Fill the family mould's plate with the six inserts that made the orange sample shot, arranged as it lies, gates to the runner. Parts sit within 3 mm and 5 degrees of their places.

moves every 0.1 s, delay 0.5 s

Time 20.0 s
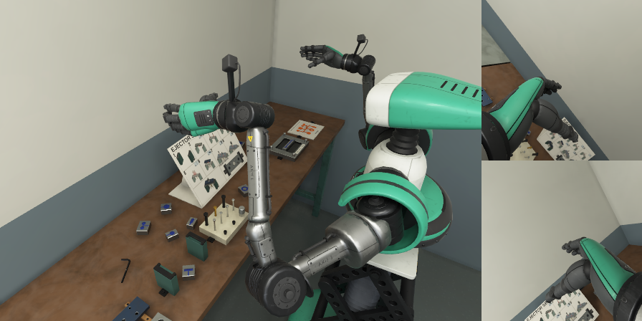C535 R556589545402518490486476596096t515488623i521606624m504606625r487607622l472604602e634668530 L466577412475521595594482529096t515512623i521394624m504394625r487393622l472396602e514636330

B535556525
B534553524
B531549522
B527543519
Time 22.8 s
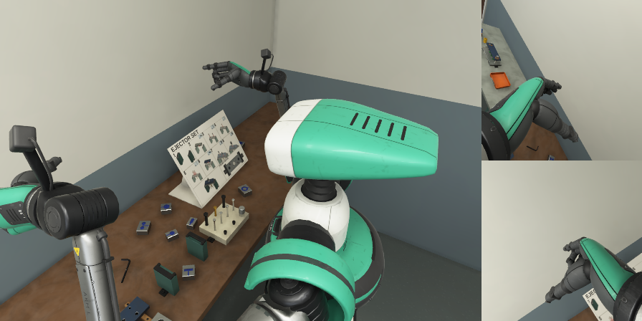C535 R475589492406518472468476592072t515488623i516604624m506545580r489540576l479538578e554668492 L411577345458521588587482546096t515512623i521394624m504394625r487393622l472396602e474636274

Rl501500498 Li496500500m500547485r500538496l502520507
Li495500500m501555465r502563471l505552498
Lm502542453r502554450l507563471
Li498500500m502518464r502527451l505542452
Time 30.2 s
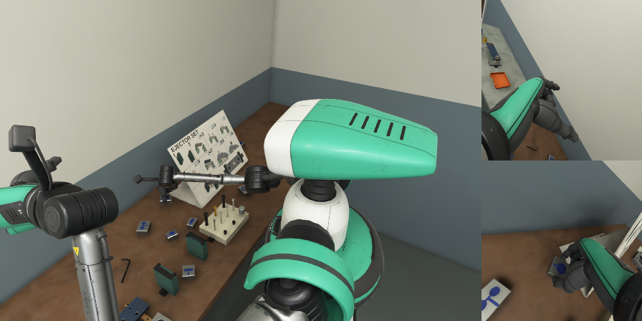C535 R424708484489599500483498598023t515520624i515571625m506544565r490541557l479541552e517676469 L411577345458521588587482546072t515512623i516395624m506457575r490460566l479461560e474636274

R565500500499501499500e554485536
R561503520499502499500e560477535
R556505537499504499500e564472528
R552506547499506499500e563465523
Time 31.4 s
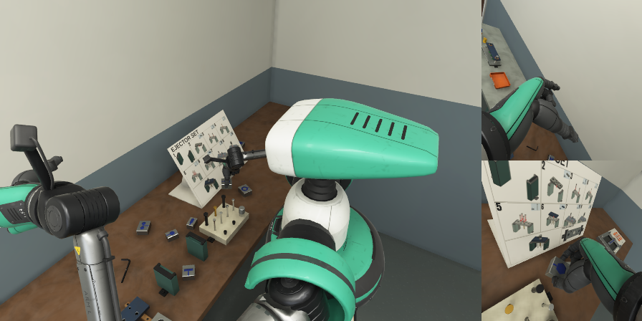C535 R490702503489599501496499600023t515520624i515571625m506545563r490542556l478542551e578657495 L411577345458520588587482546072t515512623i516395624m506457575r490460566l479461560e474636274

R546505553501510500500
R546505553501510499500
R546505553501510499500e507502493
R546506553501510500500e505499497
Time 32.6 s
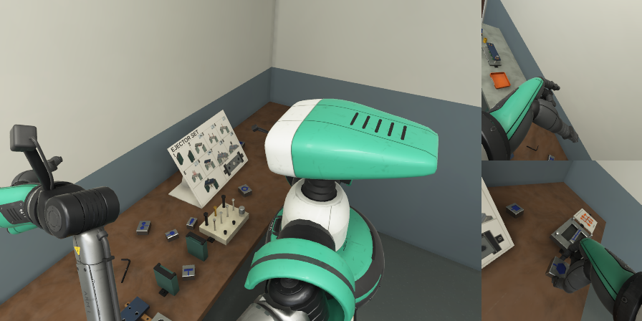C535 R542710568490599505533499594023t515520624i515571625m506545563r490542556l478542551e598664480 L411577345458520588587482546072t515512623i516395624m506457575r490460566l479461560e474636274

R526507525501507500500
R517504514501504499500
R508502505501502499500
hold
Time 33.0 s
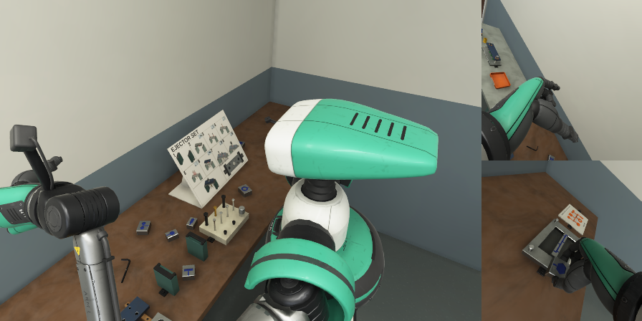C535 R560714590492599506545499589023t515520624i515571625m506545563r490542556l478542551e591660488 L411577345458521588587482546072t515512623i516395624m506457575r490460566l479461560e474636274

hold
hold
hold
hold
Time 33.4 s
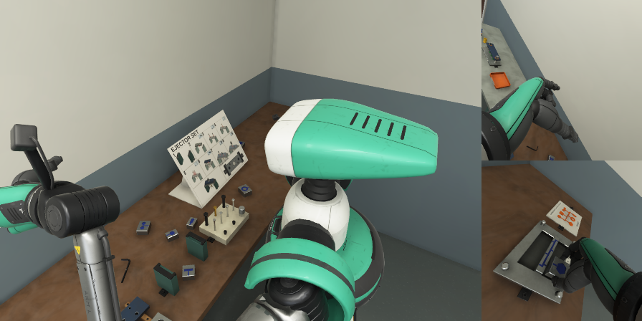C535 R568716598492599507551498586023t515520624i515571625m506545563r490542556l478542551e586657492 L411577345458521588587482546072t515512623i516395624m506457575r490460566l479461560e474636274

R499497500
R499497499
hold
hold
hold
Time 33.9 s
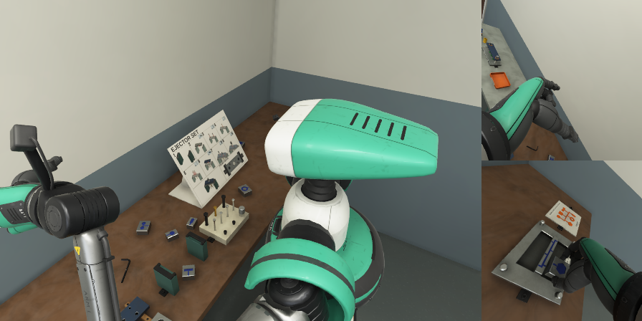C535 R567716598492599507551498586023t515520624i515571625m506545563r490542556l478542551e586658492 L411577345458521588587482546072t515512623i516395624m506457575r490460566l479461560e474636274

R502500501
R503502502
R501504502
R500506501501500501500
R499505501503500504500
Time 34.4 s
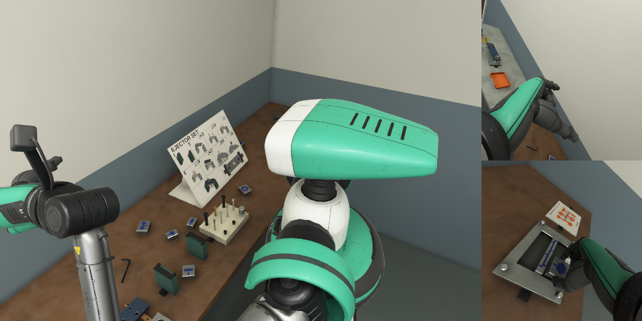C535 R567716597492599507551498586023t515520624i515571625m506545563r490542556l478542551e586658492 L411577345458521588587482546072t515512623i516395624m506457575r490460566l479461560e474636274

R498504500504500507500
R498505500
R498508499501500500500
R497510499498500496500
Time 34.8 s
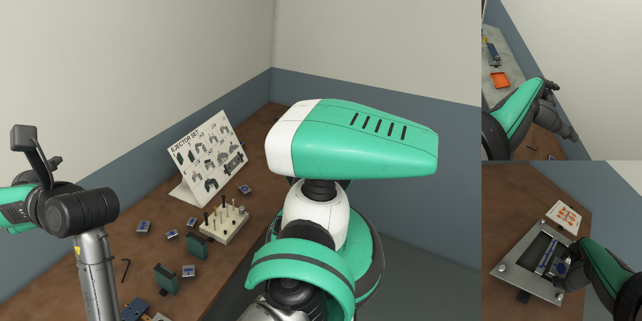C535 R568719598492599508551498586023t515520624i515571625m506545563r490542556l478542551e584658492 L411577345458521588587482546072t515512623i516395624m506457575r490460566l479461560e474636274

R496509498496500494500
hold
hold
hold
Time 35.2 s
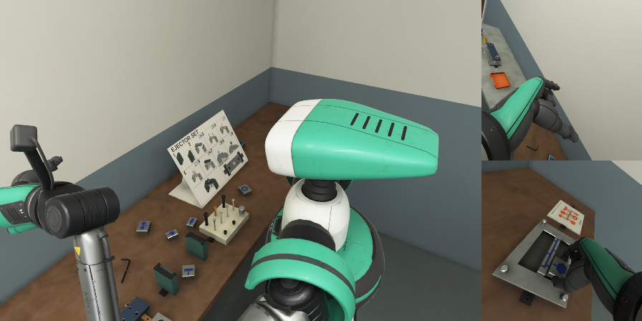C535 R567722598486598511552498586023t515520624i515571625m506545563r490542556l478542551e585660491 L411577345458520588587482546072t515512623i516395624m506457575r490460566l479461560e474636274

R499500499t502514498i502486497
Rt500505499i500495499
Rt500499500i500501500
Rt500498500
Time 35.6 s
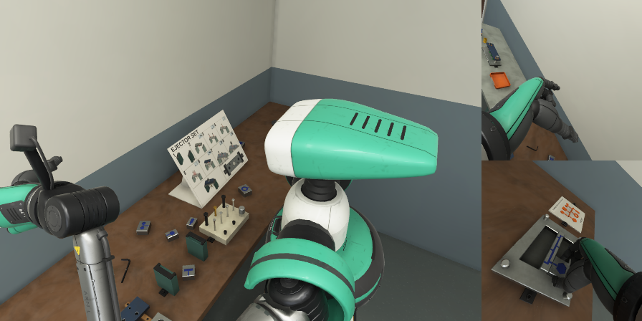C535 R567724598492599508552498586023t515520624i515572625m506545563r490542556l478542551e582660492 L411577345458521588587482546072t515512623i516395624m506457575r490460566l479461560e474636274

R500500500t500497500i500501500
Rt500497500i500501500
Rt500494500i500505500m500500502r500499501l500499501
Rt501487500i501511500m500499506r501497503
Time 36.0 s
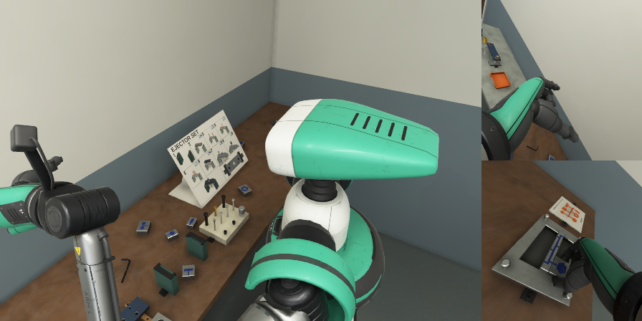C535 R566724598492599508552498586024t514520624i514574626m506545563r490542556l478542551e582660492 L411577345458521588587482546072t515512623i516395624m506457575r490460566l479461560e474636274

Rt501484500i501512500r500498506l500498503
Rt501485500i501508500m500500506l501498506
Rt500490499m500500506l501499503
Rt500501500r500500502l500500502
Rt500506500r500500502l500500502
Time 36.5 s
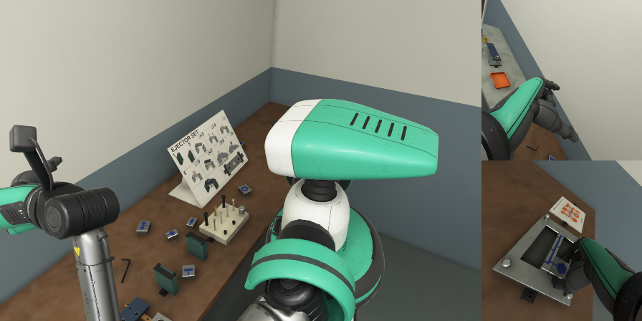C535 R566724598492599508552498586030t514515624i514578626m506544564r490542557l478542552e582660492 L411577345458521588587482546072t515512623i516395624m506457575r490460566l479461560e474636274

Rl500500502
Rt500505500r500500502
Rt500504500r500500502l501500501
hold
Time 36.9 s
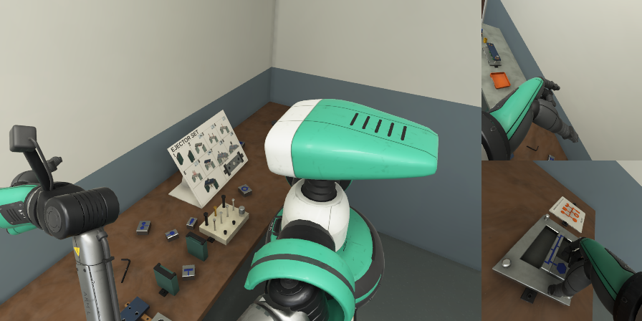C535 R566724598492599508552498586051t515499624i515588626m506544572r490540562l478540556e582660492 L411577345458521588587482546072t515512623i516395624m506457575r490460566l479461560e474636274

hold
Rm500500501l500499501
R500499500
R500497500t499501501
R500493500t500500501
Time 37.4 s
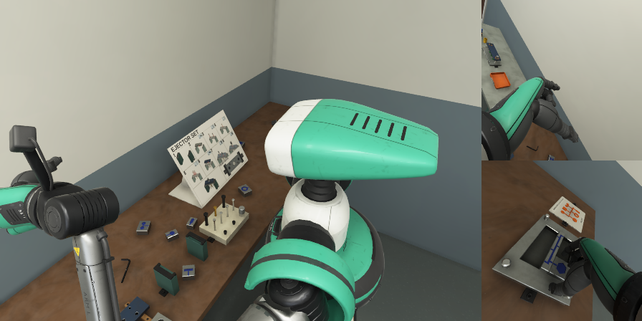C535 R566724598492599508552498586043t515507624i515588626m506544574r490540565l479540559e582660492 L411577345458521588587482546072t515512623i516395624m506457575r490460566l479461560e474636274

R500488500t500499500
R500478500
R500468499
R498455496500499500500t500499500
R493447491500498500500
R483451479500497501500e520498490
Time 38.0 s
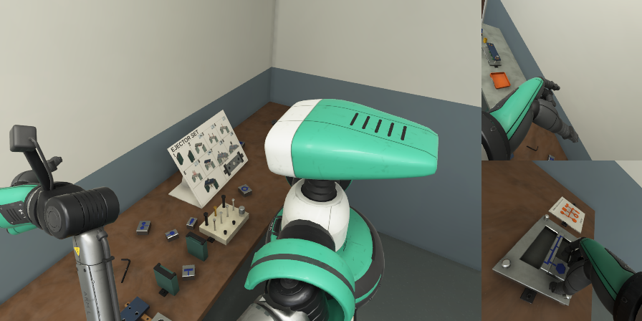C535 R566722598492599508552498586043t515507625i515588626m506544575r490540566l478539559e583659492 L411577345458521588587482546072t515512623i516395624m506457575r490460566l479461560e474636274

R473463466500496502500e521506484
R466480455501496502500e520514480
R461492450501496502500e516516479
R459500447500496503500e512516481
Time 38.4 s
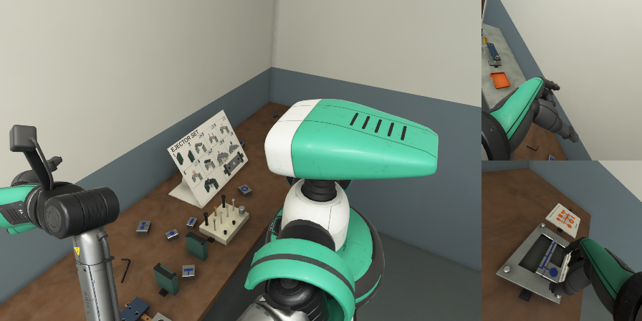C535 R566707597491599508551497586044t515506624i515588626m506544575r490540566l478539559e589657491 L411577345458521588587482546072t515512623i516395624m506457575r490460566l479461560e474636274

R458500447500495503500e509513484
R459502446500495503500e506511487
R458501447500496502500e504509490
R458501447500496503500e500507494
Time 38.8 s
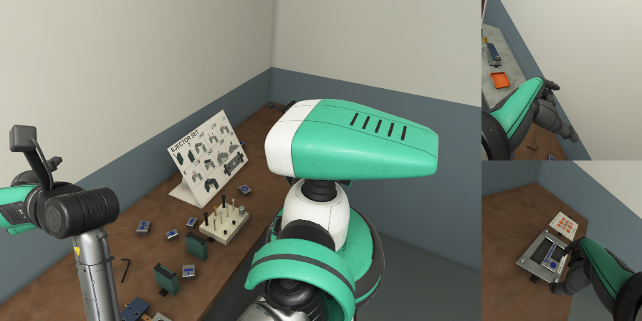C535 R554694581489599510546497589044t515506624i515588626m506544575r490540566l478539559e597661483 L411577345458521588587482546072t515512623i516395624m506457575r490460566l479461560e474636274

R458501447500495503500e498506497
R458502446499495503500e495504501
R457501446499496503500e491502506
R457500447500496503500e487500511
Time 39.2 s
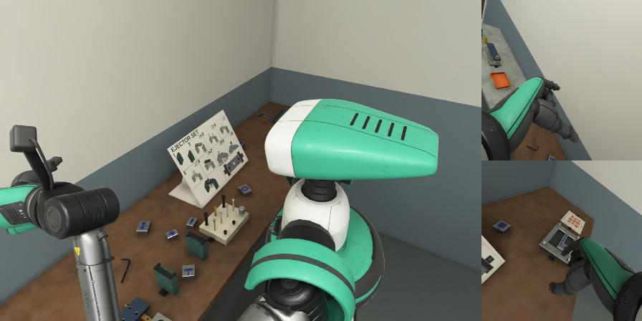C535 R536694556485598511540497591044t515506624i515588626m506544575r490540566l478539559e601666477 L411577345458521588587482546072t515512623i516395624m506457575r490460566l479461560e474636274

R457501447500495502500e483498516
R456501448500495502500e476496521
R454500450500495503500e469492526
R455500457499496503500e463489528
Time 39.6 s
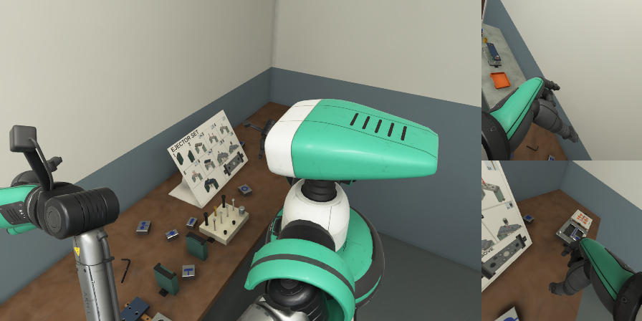C535 R521694536481598510535497594044t515506624i515588626m506544575r490540566l478539559e599667477 L411577345458521588587482546072t515512623i516395624m506457575r490460566l479461560e474636274

R457500463499496503500e460482529
R458500469500496502500e456482525
R461500475500497502500e456497514
R461500479499497502500e457516501
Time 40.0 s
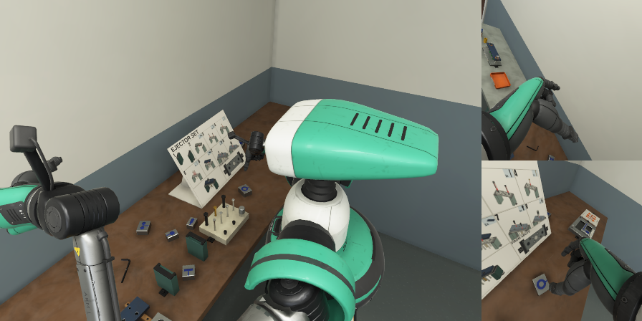C535 R504694513477597510530497595044t515506624i515588626m506544575r490540566l478539559e589665486 L411577345458521588587482546072t515512623i516395624m506457575r490460566l479461560e474636274

R456501477499496502500
R447500474500496503500e445526488
R441499471501496503500e440514489
R439499471501495503500e440506487
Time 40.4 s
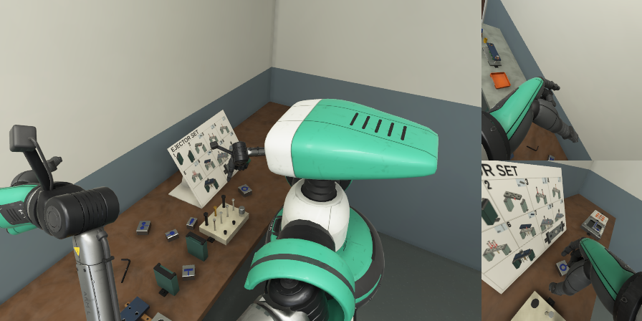C535 R487694498474596510525497597044t515506624i515588626m506544575r490540566l478539559e571660495 L411577345458521588587482546072t515512623i516395624m506457575r490460566l479461560e474636274

R439499472501495503500e444506481
R440500472500495503500e447506475
R440500472500496503500e449503472
R440500472500496504500e452499470
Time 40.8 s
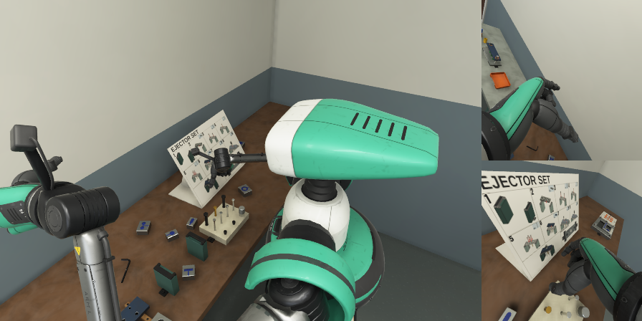C535 R467694488470595508521498598044t515506624i515588626m506544575r490540566l478539559e549670490 L411577345458521588587482546072t515512623i516395624m506457575r490460566l479461560e474636274

R440502472500496504500e455496469
R441505472500496503500e458492466
R446516475500495503500
R455531479500495504500
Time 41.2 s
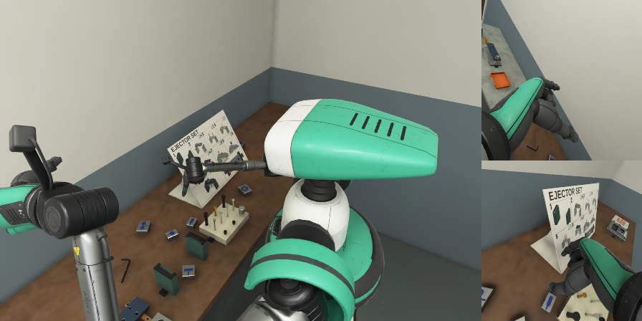C535 R442694475467594507514498599044t515506624i515588626m506544575r490540566l478539559e525672480 L411577345458521588587482546072t515512623i516395624m506457575r490460566l479461560e474636274

R469545486500496504500
R484550493500496504500
R495546499500497503500
R500536501500498502500
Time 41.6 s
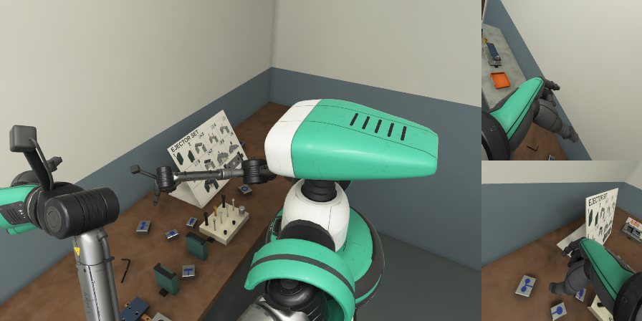C535 R417695463463593505509498600044t515506624i515588626m506544575r490540566l478539559e508669465 L411577345458521588587482546072t515512623i516395624m506457575r490460566l479461560e474636274

R501523501
R501510501500499501500
hold
hold
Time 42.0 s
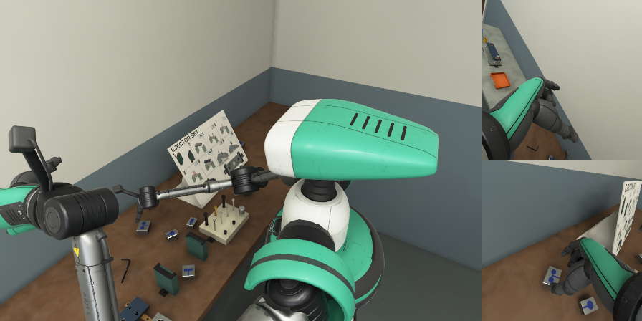C535 R405713457459591503502498600044t515506624i515588626m506544575r490540566l478539559e505672456 L411577345458521588587482546072t515512623i516395624m506457575r490460566l479461560e474636274

hold
R501500500
R501501500
R500505502
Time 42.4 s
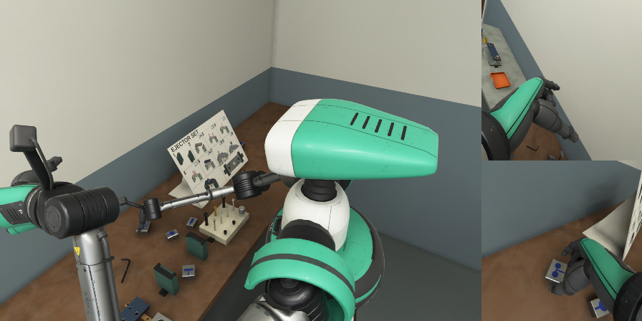C535 R405720457458591503500497600044t515506624i515588626m506544575r490540566l478539559e506674456 L411577345458521588587482546072t515512623i516395624m506457575r490460566l479461560e474636274

R499510503
R498515503
R498518502
R499517502
R500515501
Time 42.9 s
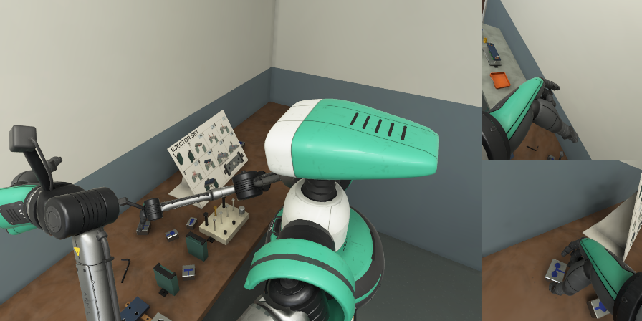C535 R405721457458591502501498600044t515506624i515588626m506544575r490540566l478539559e507674456 L411577345458521588587482546072t515512623i516395624m506457575r490460566l479461560e474636274

R500512500
R501508500
R501504500
hold
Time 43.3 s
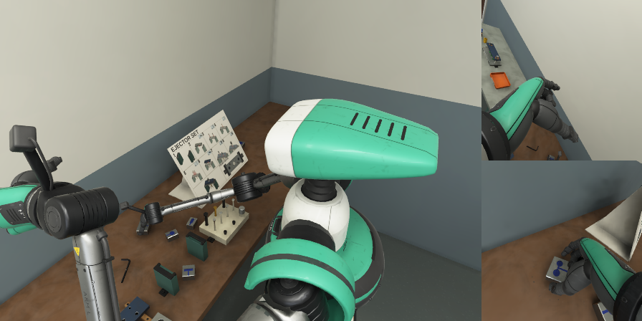C535 R404728458458591502501498600044t515506624i515588626m506544575r490540566l478539559e506675453 L411577345458521588587482546072t515512623i516395624m506457575r490460566l479461560e474636274

hold
R500496500t498502500i499499500
R500489499t499504500i500497500
R499489500
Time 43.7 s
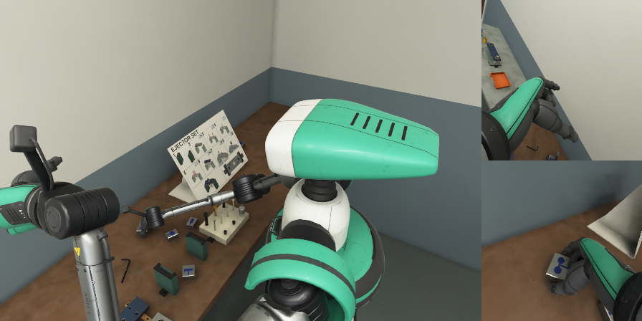C535 R404731458457590502500498600044t516506624i515588626m506544575r490540566l478539559e506676452 L411577345458520588587482546072t515512623i516395624m506457575r490460566l479461560e474636274

R500495500t500504500i500497500
Rt500504500i500497500
Ri500496500
Rt500503500i500496500
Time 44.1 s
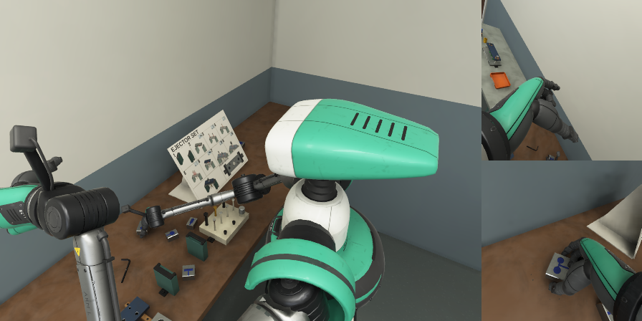C535 R404729458458591502501498600042t515508624i515587626m506544575r490540566l478539559e506676453 L411577345458521588587482546072t515512623i516395624m506457575r490460566l479461560e474636274

Rt500503500i500496500
Rt500499500i500495500
Rt500498500i500495500
Rt500504499i500495499m500500499
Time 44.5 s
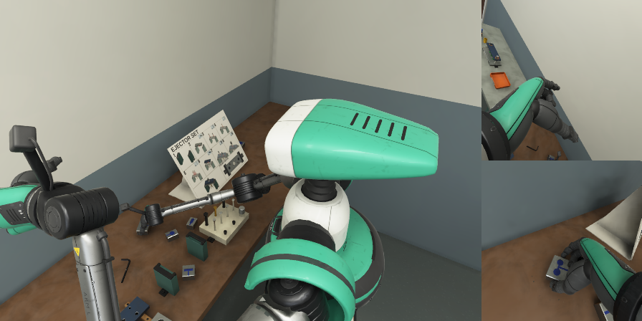C535 R404728458458591502501498600036t515512624i515582626m506544575r490540566l478539559e506675453 L411577345458520588587482546072t515512623i516395624m506457575r490460566l479461560e474636274

Rt501514499i501487498m500500497r500501498l500501498
R500497499t501523497i502479496r500500497l501500497
R501493499t501524496i502478495m500500497r500500497l501501497
R502482500t502525495i503475494m500500497r500500497l501501497
R505471502m500500497r500500497
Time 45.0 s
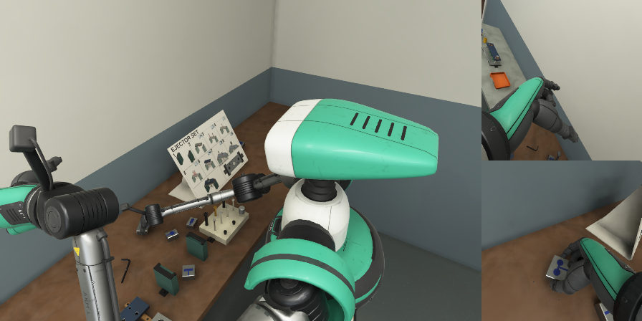C535 R404728458458591502501498600034t515512624i515578626m506544574r490540566l478539559e506675453 L411577345458521588587482546072t515512623i516395624m506457575r490460566l479461560e474636274

R514461504m500500497l500500498e510497522
R526456506m500500497r500501497l500500498e516498528
R536458508e524501531
R542465509m500500497r500501497l500501498e528502530
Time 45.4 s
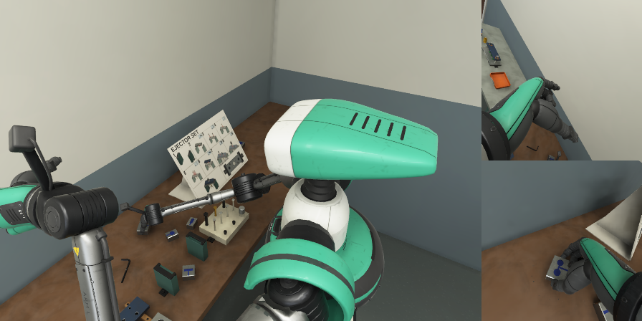C535 R404726458458591502500498600031t514514624i514577625m506544571r490540562l479540556e507675454 L410577345458521588587482546072t515512623i516395624m506457575r490460566l479461560e474636274

R546471510e531502530
R546473510m500500497r500501498l500501498e532500528
R543476510e529498523
R537480508e525497519
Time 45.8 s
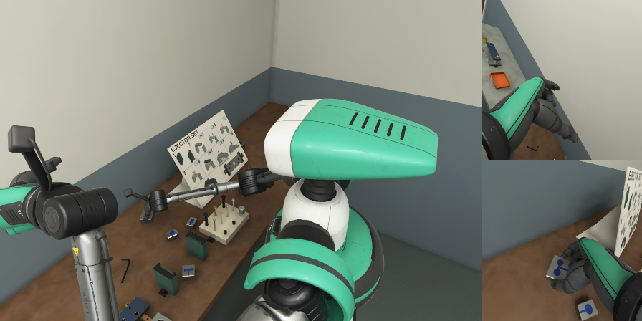C535 R414709461457590503501497600031t514514624i515577625m506544567r490541559l479540553e513675465 L411577345458520588587482546072t515512623i516395624m506457575r490460566l479461560e474636274

R527485506m500501499r500501499e518497513
R517490504e511498508
R508494502e505498504
Re501499501
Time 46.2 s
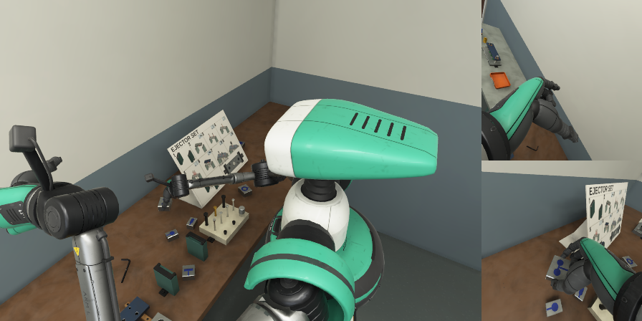C535 R433698465457590502500497600031t514514624i515577625m506544564r490542557l478541551e526675477 L411577345458521588587482546072t515512623i516395624m506457575r490460566l479461560e474636274

hold
hold
hold
hold
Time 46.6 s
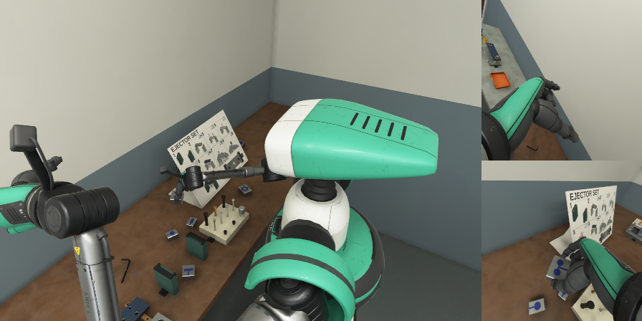C535 R441694467458591502500497600031t514514624i515577625m506545563r490543556l478541551e532674481 L411577345458521588587482546072t515512623i516395624m506457575r490460566l479461560e474636274

hold
R501498500
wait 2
B500497498
Rt504524495 B501489493
R501499501499500500500 B501478485
B502466477
B502455470
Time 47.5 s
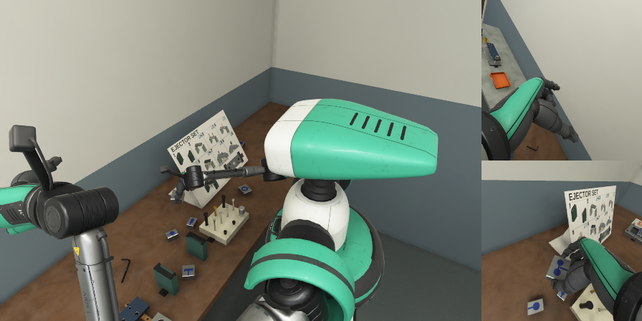C535 R441694467458591502500497600031t514514624i515577625m506545563r490543556l478541551e532674481 L411577345458521588587482546072t515512623i516395624m506457575r490460566l479461560e474636274

R503500505 B502448466
B502444463
B502442461
B502443462
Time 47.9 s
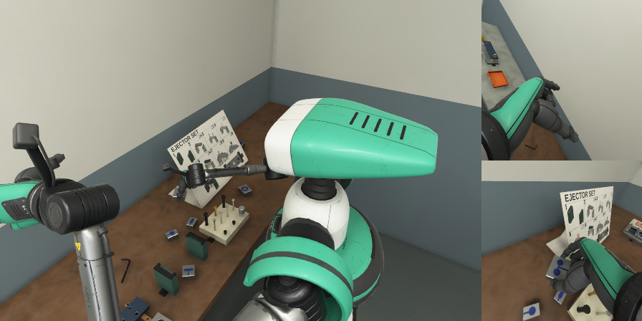C535 R444694475458591504503497600032t516514624i515577625m506545563r490543556l478541551e538674490 L411578353460520590588482543072t515512623i516394624m506457575r490460566l479461560e472636285

B502448465
B502455469
B501463475
B501473482
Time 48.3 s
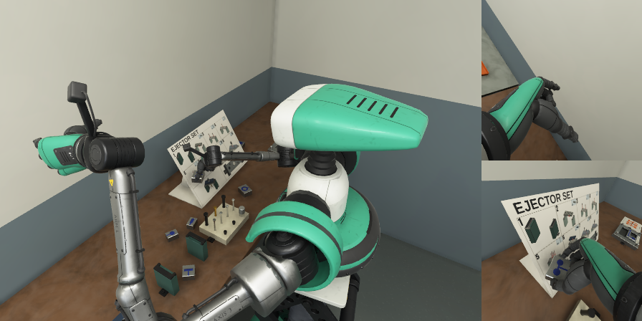C535 R462695508458591507514498599032t516514624i515577625m506545563r490543556l478541551e557675513 L416577391470521593592482534072t515512623i516394624m506457575r490460566l479461560e469636316

B501486490
hold
hold
hold
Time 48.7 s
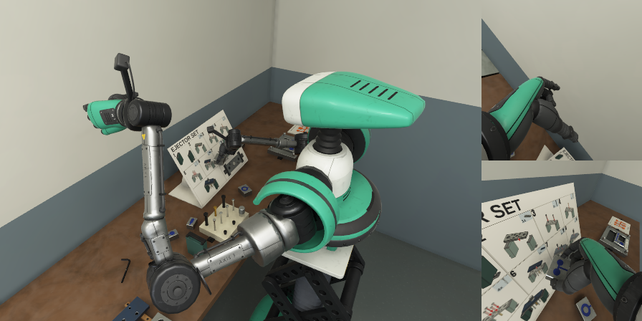C535 R481695537459591511523499597031t516514624i515577625m506545563r490543556l478541551e575675530 L424577426479521596595482525072t515512623i516394624m506457575r490460566l479461560e469636343

hold
hold
hold
hold
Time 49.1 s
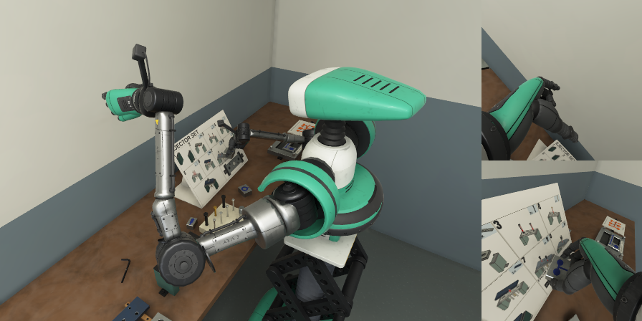C535 R486695543460591512526498597031t516514624i515577625m506545563r490543556l478541551e578675533 L426577433482521596596482522072t515512623i516394624m506457575r490460566l479461560e469636348

Rt501524495
hold
hold
R511501510500501500500
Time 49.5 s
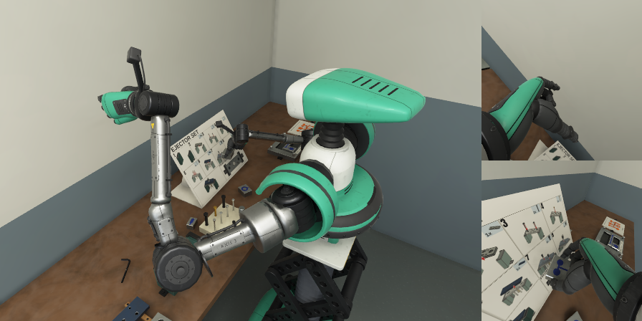C535 R486695543460591512526498597032t516514624i515577625m506545563r490543556l478541551e578675533 L426577433482521596596482522072t515512623i516394624m506457575r490460566l479461560e469636348

R523504521500502500500
R535507533500504500500
R541509539500504500500e546485511
R545509542500505500500e549478511
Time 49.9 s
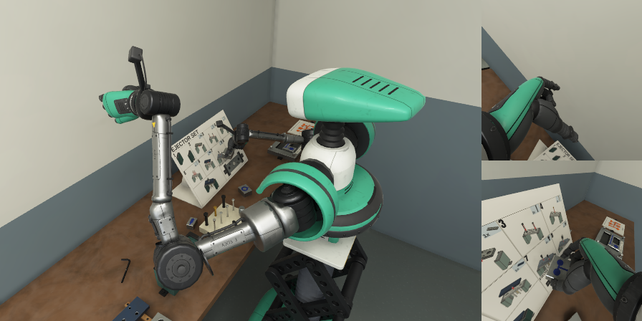C535 R486695543460591513526498597032t515514624i515577625m506545563r490543556l478541551e578675533 L426577432482520596596482522072t515512623i516394624m506457575r490460566l479461560e469636348

R545509543500505500500e547474509
R545509542500505500500e544471506
R545510542501505500500e540467505
R545509542501505500500e536463504
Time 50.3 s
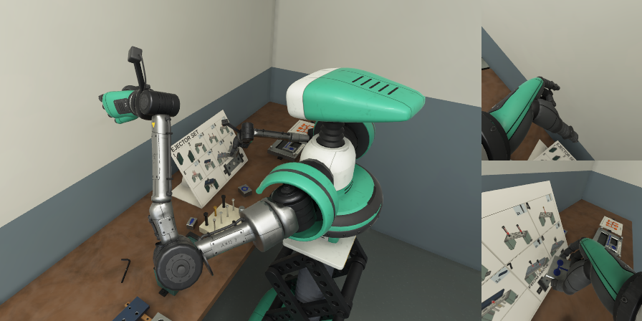C535 R498698556460591514530498595032t514514624i515577625m506545563r490543556l478541551e592671537 L426577433482521596596482522072t515512623i516394624m506457575r490460566l479461560e469636348

R545509542500505500500e531457504
R544508543500505500500t504524496e524453504
R544509543501505500500e515451504
R544509542501504500500
